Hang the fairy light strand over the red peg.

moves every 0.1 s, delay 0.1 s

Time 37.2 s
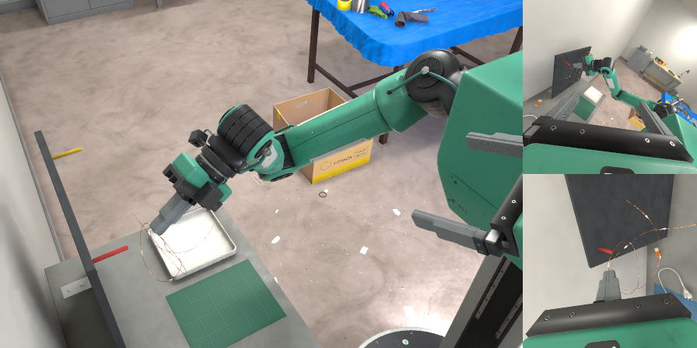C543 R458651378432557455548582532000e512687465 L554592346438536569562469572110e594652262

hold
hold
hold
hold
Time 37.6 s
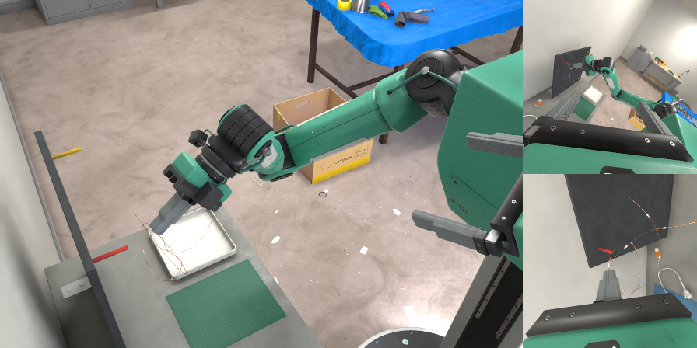C543 R458651378432557455548582532000e512687465 L554592346438536569562469572110e594652262

hold
hold
hold
hold
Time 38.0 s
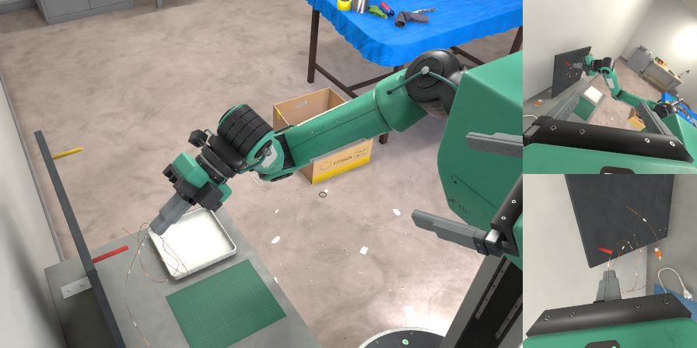C543 R458651378432557455548582532000e512687465 L554592346438536569562469572110e594652262

hold
hold
hold
R495499501
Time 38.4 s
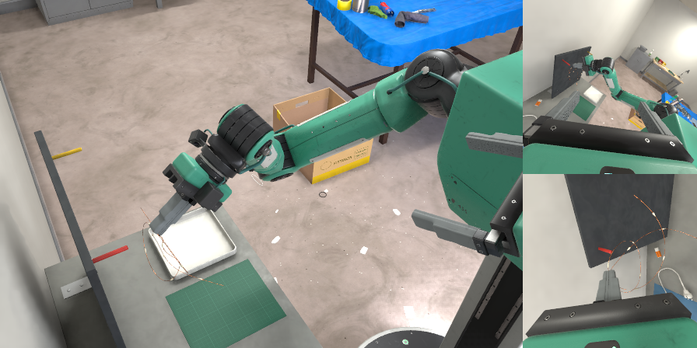C543 R458651378432557455548582532000e512687465 L554592346438536569562469572110e594652262

R488499500
R481499498
R478499496
R476499493
